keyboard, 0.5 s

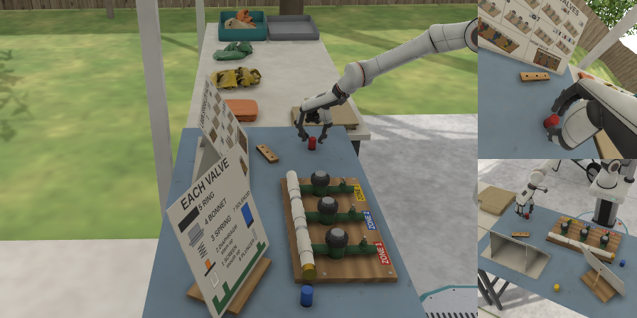R 262 824 1547, 0 100 0, -88 0 47, 38, tips 21 37 176, 33 96 178, 9 96 178, -14 57 94, -30 56 84. Base. Camera 1723, -1 51 86, 100 1 0

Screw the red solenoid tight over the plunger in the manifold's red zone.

> s2 x1 thumb 0 3 0 index 0 -2 0 middle 0 -2 0
